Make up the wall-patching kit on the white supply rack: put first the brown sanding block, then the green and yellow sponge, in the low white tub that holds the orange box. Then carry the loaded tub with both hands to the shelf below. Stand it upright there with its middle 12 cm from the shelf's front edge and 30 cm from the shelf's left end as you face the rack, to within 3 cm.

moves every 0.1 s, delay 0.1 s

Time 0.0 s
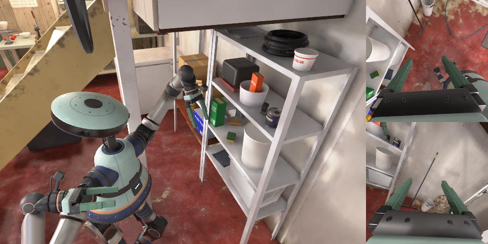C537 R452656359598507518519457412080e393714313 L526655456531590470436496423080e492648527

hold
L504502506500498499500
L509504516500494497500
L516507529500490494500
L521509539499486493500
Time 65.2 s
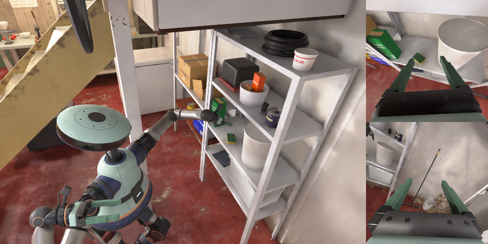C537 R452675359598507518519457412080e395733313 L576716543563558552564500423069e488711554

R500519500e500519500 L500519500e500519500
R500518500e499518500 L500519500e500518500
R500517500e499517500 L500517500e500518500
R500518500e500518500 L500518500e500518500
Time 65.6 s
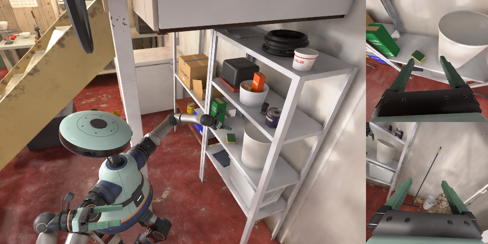C537 R452682359598507518519457412080e395741313 L576724543563558552564500423069e488720554

R500517500e500517500 L500518500e500517500
R500517500e500517500 L500517500e500517500
R500516500e499516499 L500516500e500517500
R500513500e495513499 L500513500e501516499
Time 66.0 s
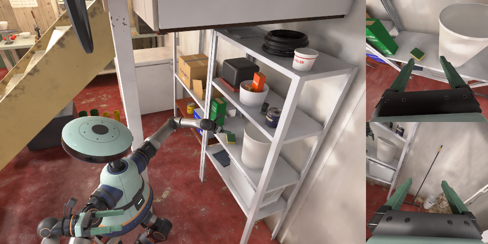C537 R452691359598507518519457412080e395749313 L576732543563558552564500423069e488727554

R500508500e494508499 L500508500e501511499
R500504500
hold
hold
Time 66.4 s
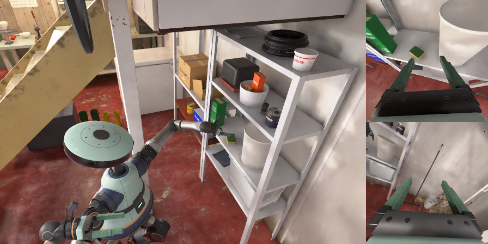C537 R452694359598507518519457412080e393752313 L576736543563558552563500423069e489732554

hold
R500501500
L500501500500500500511
L504508505500497500500
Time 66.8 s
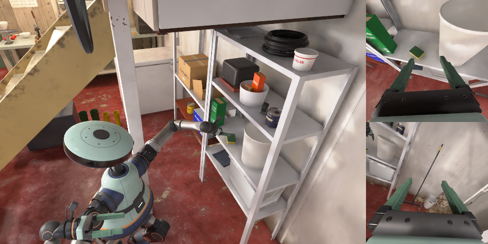C537 R452695359598507518519457412080e393752313 L576736543563558552564500423069e489732554

L508517511500494500500
L514527518499491501500
L518534523499488501500
L520539526499486501500
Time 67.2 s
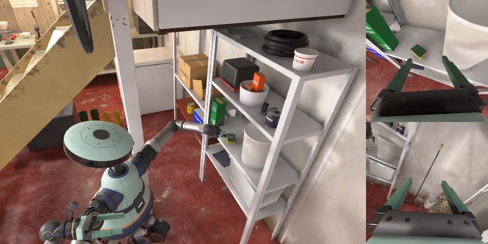C537 R452695359598507518519457412080e393752313 L581745549557559558572500430080e490732553

L520540526499485500500
L520538526499485500500
L520540526499485501500
L519539525499486501500
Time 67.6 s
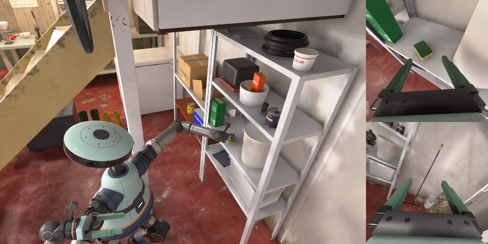C537 R452695359598507518519457412080e393752313 L589762560541560569586500449080e497728548

L519537524499487500500
L516529520499489500500e525508473
L511521514499492500500e520512478
L506513507499496500500
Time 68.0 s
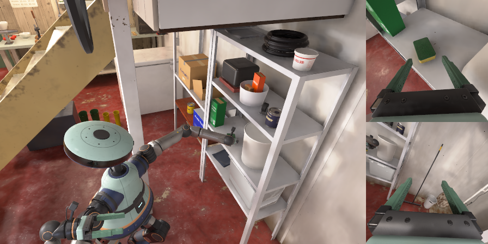C537 R452695359598507518519457412080e393752313 L596775569528561574593500464080e509729536

hold
hold
L502506506501499499500
L503513513502498499500
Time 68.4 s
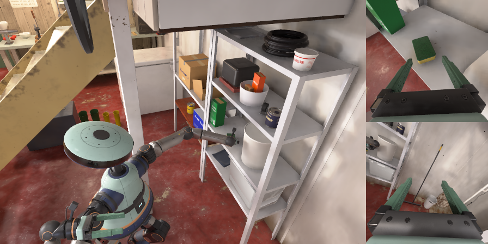C537 R452695359598507518519457412080e393752313 L598779571525561575595500468080e512731533

L504516515502499500500
L504515515502499500500
L504514514
L503513512
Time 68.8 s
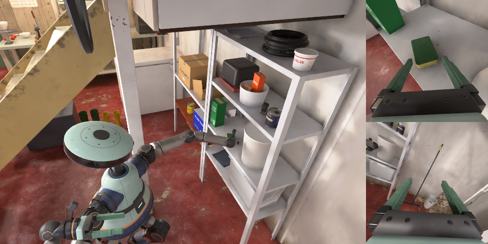C537 R452695359598507518519457412080e393752313 L599786578524559577595500470080e515735529

L503511510
L503509509
L502505505
hold
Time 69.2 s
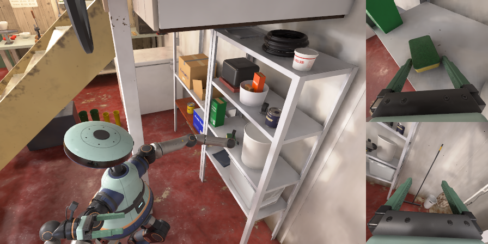C537 R452695359598507518519457412080e393752313 L601790582524559577595500470080e517740525

hold
hold
L500500500500500500497
hold
L500500500500500500497
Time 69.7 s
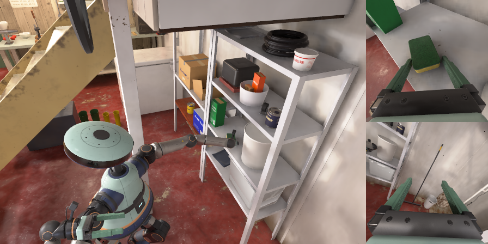C537 R452695359598507518519457412080e393752313 L601790582524559577595500470077e517740524

hold
L500500500500500500497
hold
L500500500500500500497
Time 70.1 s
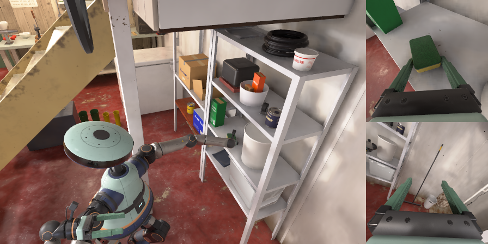C537 R452695359598507518519457412080e393752313 L601790582524559577595500470072e517740524

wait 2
L500500500500500500497
hold
L500500500500500500497
hold
L500500500500500500497
L500500500500500500497
L500500500500500500497
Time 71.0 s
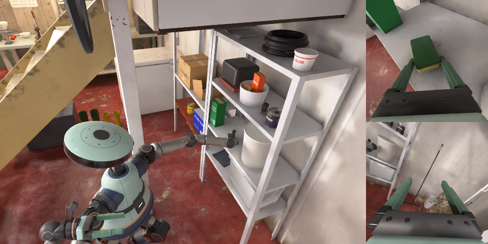C537 R452695359598507518519457412080e393752313 L601790582524559577595500470066e517740524

L500500500500500500497
L500500500500500500497
hold
L500500500500500500497
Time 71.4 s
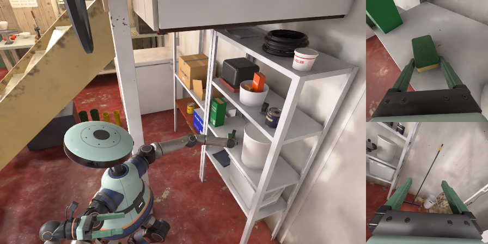C537 R452695359598507518519457412080e393752313 L601790582524559577595500470061e517740524

hold
L500500500500500500497
hold
L500500500500500500497
L500500500500500500497
L500500500500500500497
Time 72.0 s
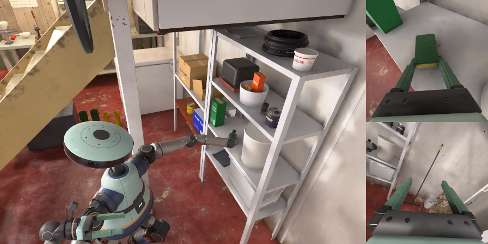C537 R452695359598507518519457412080e393752313 L601790582524559577595500470056e517740524

L500501500500500500497
L500501500500500500497
L500500500500500500497
L500500500500500500497
L500501500500500500497
L499499500500500500497
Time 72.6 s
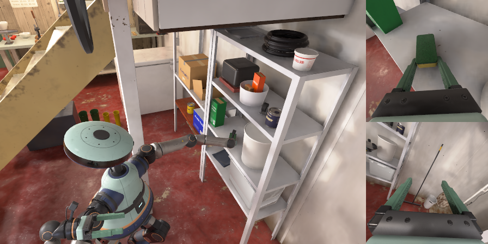C537 R452695359598507518519457412080e393752313 L601790582524559577595500470052e517740525

L497490497500500500497
L493480494500501500497
L488475490501505502497
L483476488502509504497
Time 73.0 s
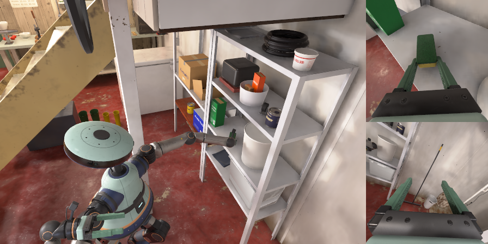C537 R452695359598507518519457412080e393752313 L599786581525558577595500469049e514736529

L479478485503514505497
L476482483505518506497
L474484481506521507500
L470482478507525509497
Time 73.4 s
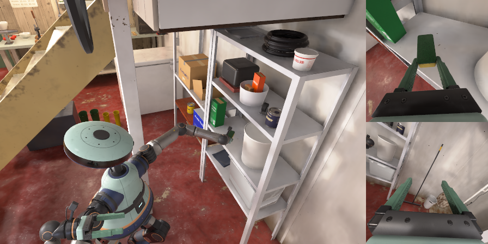C537 R452695359598507518519457412080e393752313 L590776575536557574587508451046e500732546

L465478475508529511500
L465475476511531512497
L467472477515532513500e457527514
L473471482518530515497e469523507
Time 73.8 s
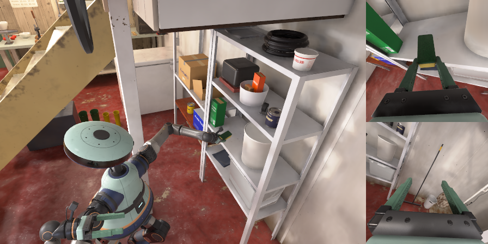C537 R452695359598507518519457412080e393752313 L578768565554556563562524425045e478743558

L479470486520529516500e478514504
L484469490522528516497e485506503
L488468493524526515500e491501502
L493468496524525514497e497498501
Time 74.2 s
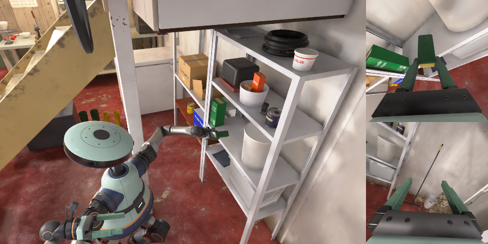C537 R452695359598507518519457412080e393753313 L566753557569554548510559420043e467749561

L495468498525524514500e500497501
L494468498526524514497
L495468497526524514500
L495469497526524514497
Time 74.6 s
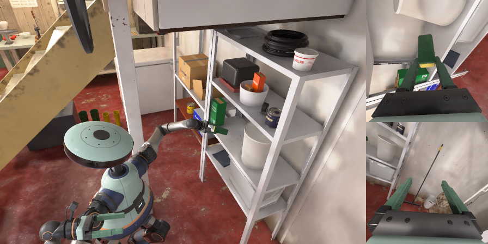C537 R452695359598507518519457412080e393752313 L563739556575552541470581450042e467748561

L495471498524523513500
L495477498519518510497
L497484499514513507500
L499491499508508504497
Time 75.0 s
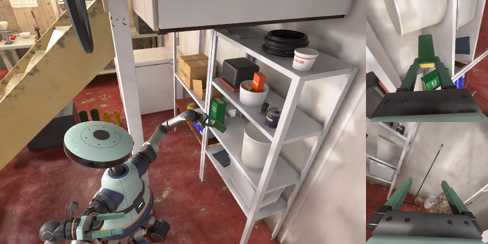C537 R452695359598507518519457412080e393752313 L561727555577554533445583494040e470745561

hold
L500499500501500500500
L500500500500499500497
L500500500
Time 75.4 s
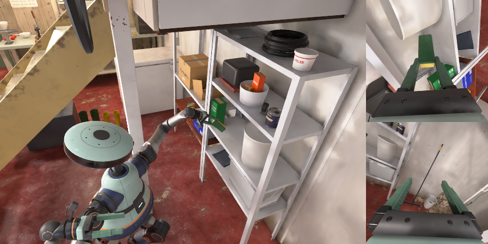C537 R452695359598507518519457412080e393752313 L560725554578554531442581504040e471744561

L500500500500500500500
R500498500e502498500 L500498500e501500499
R500494500e502494500 L500494500500500500497e501496499
R500490500e501490500 L500489500e500490500
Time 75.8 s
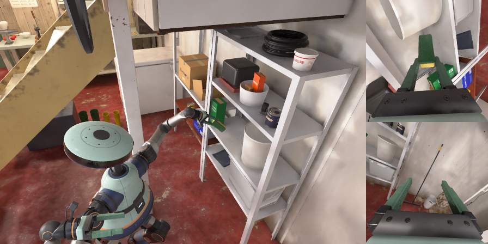C537 R452695359598507518519457412080e393752313 L560725554578555532442581504039e471744560

R500486500e500486500 L500486500e500486500
R500481500e500481500 L500482500e500482500
R500477500e499477500 L500478500e500479500
R500474500e496474500 L500474500500500500497e502476500
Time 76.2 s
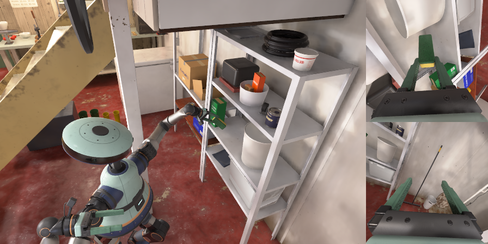C537 R452688359598507518519457412080e393746313 L560718554578554532442581504039e472738560

R500474500e496474500 L500473500e502476500
R500476500e499476500 L500476500e501477500
R500476500e500476500 L500477500e500477500
R500478500e501478500 L500478500e499478500
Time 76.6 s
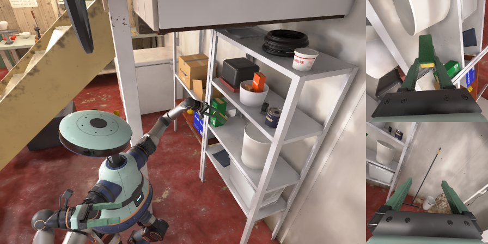C537 R452677359598507518519457412080e392734313 L560707554578555532442581504038e472727560

R500479500e501479500 L500478500e499478500
R500478500e500478500 L500478500e500479500
R500478500e500478500 L500479500e500479500
R500478500e500478500 L500478500e500478500
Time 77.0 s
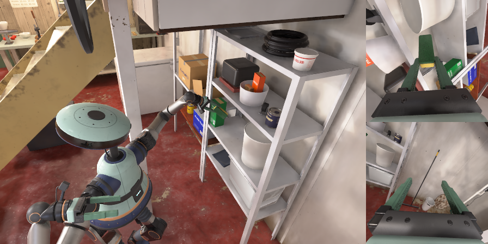C537 R452667359598507518519457412080e392724313 L560697554578555532442581504038e472717560

R500480500e501480500 L500479500e499479500
R500480500e500480500 L500479500e500480500
R500480500e500481500 L500481500e500481500
R500480500e501480500 L500480500e499480500
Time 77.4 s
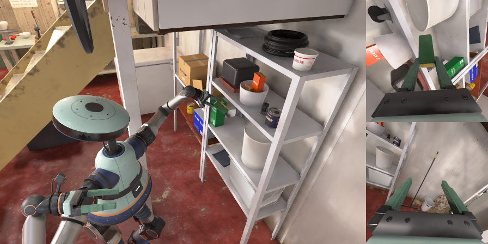C537 R452657359598507518519457412080e392715313 L560687554578554532442581504038e473708560

R500479500e501479500 L500479500e499479500
R500478500e500478500 L500478500e500478500
R500478500e499478500 L500477500e500478500
R500479500e500479500 L500479500e500479500
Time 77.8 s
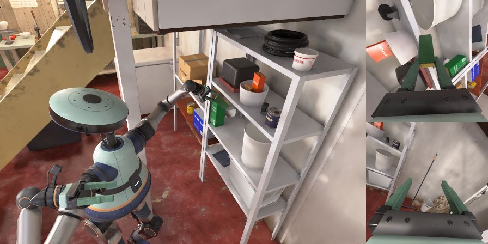C537 R452649359598507518519457412080e392706313 L560679554578554532442581504038e472698560

R500480500e501480500 L500480500e499480500
R500480500e501480500 L500480500e499480500
R500479500e500479500 L500479500e500479500
R500479500e500479500 L500479500e500480500
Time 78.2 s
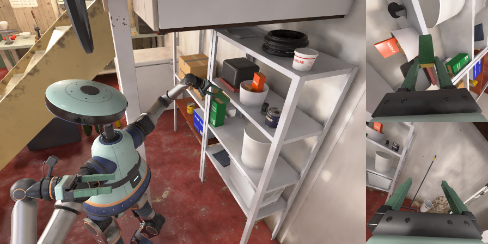C537 R452639359598507518519457412080e392696313 L560669554578554532442581504038e472689560

R500481500e503482500 L500481500e498481500
R500486500e506486500 L500486500e495482501
R500490500e505491500 L500491500e496488501
R500495500 L500495500e500495500
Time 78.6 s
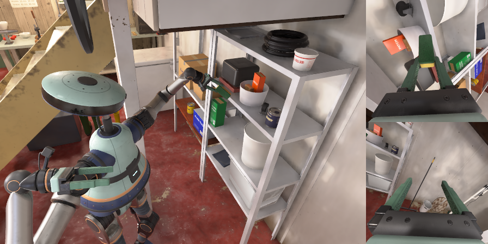C537 R452631359598507518519457412080e393689313 L560661554578554532442581503038e472680560

hold
R500499500
hold
hold
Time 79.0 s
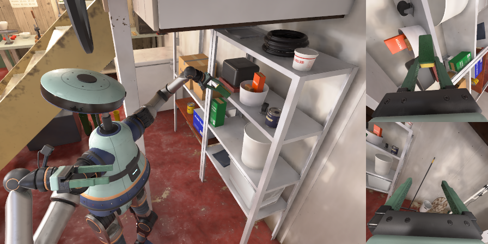C537 R452630359598507518519457412080e393687313 L560660554578554532442581503038e471679560

hold
L504495504507504502500
L509490508514509504500
L514485512521513507500
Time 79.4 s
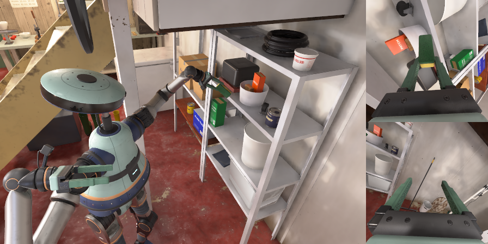C537 R452630359598507518519457412080e393687313 L562658555578554532440579512038e472679560

L517482515526516508500
L518480516529518509500
L518479516529518509500
L519479517530519509500
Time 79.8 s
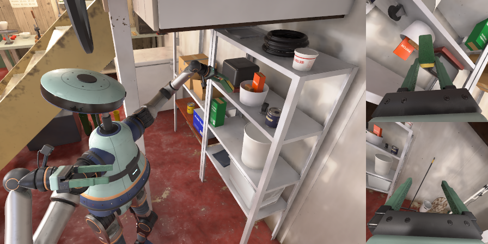C537 R452630359598507518519457412080e393687313 L569650562579551533440559554038e476675559

L519480516530519509500
L518480516530518509500
L516481514527516508500
L513485511522513506500
